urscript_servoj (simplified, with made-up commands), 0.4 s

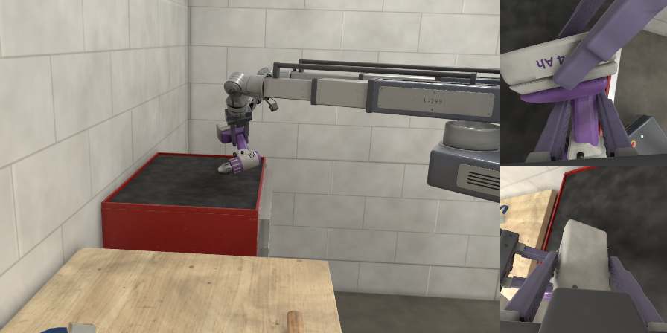R joints -22 217 224 47 -80 -28, 806 319 1150, -11 73 -67, 67 -44 -59, 68. L joints 22 136 132 31 -79 129, 758 327 1110, 37 -40 -84, -48 -86 20, 30. Torso joints 823. Camera -513 1415 1450, 72 -65 -25, -66 -75 3
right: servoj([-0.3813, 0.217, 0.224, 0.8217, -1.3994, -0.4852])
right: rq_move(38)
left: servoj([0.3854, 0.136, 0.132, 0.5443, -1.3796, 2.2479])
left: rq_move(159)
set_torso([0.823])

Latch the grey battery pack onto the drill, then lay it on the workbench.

right: servoj([-0.3849, 0.217, 0.224, 0.8130, -1.3928, -0.5010])
right: rq_move(70)
left: servoj([0.3814, 0.137, 0.133, 0.5511, -1.3865, 2.2472])
left: rq_move(254)
set_torso([0.824])
